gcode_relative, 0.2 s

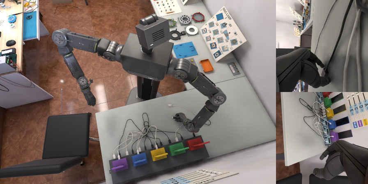R 337 -340 966, 39 -18 -90, 42 91 0, 15, tips 13 20 105, 13 59 105, 6 37 62, -8 34 55, -18 33 50. L 205 328 791, 10 -58 -81, 99 16 1, 16, tips 12 -20 105, 12 -59 105, 5 -37 62, -9 -34 56, -18 -33 50. Base. Camera 585 119 2103, -36 -12 -93, -30 95 -1

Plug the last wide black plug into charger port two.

T2 G91 G1 X0.2 Y-0.7 Z1.6 A0.0 B0.0 C0.0 S9.2
T2 M100 (thumb) -0.5 -5.5 0.0
T2 M100 (index) -0.2 5.1 -0.1
